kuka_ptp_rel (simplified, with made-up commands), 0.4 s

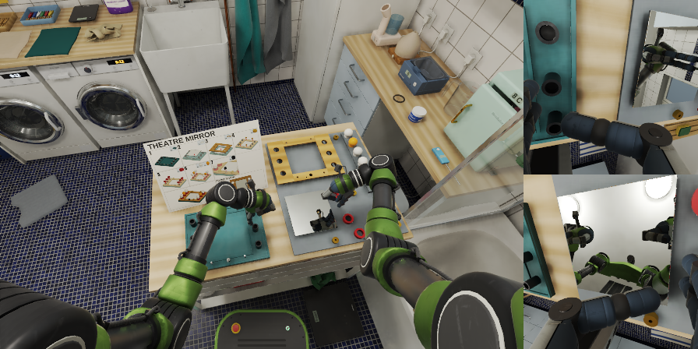R joints 19 23 56 57 -111 66, 534 -232 110, -8 41 -91, 17 -89 -42, 30, tips 0 26 116, 12 74 147, -12 74 147. L joints -16 0 91 57 -67 105, 479 -25 125, 7 -34 -94, 19 -92 35, 30, tips 0 -27 116, 12 -74 147, -12 -74 147. Torso joints 816. Base. Head 0 57. Camera 103 -1 968, 54 0 -84, 0 -100 0

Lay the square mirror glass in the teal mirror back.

R: PTP_REL {A1 0.01, A2 -0.14, A3 0.27, A4 0.03, A5 -0.06, A6 0.09}
R: GRIP(30.2)
L: PTP_REL {A1 -7.48, A2 8.23, A3 -12.95, A4 3.77, A5 9.24, A6 -1.85}
